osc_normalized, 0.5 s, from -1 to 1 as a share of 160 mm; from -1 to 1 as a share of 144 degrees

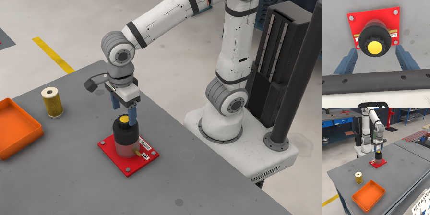R 423 -19 173, 0 0 -100, 20 -98 0, 75. Base. Camera 641 642 846, -33 -65 -69, -89 46 0

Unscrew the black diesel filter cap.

[0.001, 0.016, -0.147, -0.001, -0.002, 0.000, -0.36, 0.000, 0.000, 0.000]
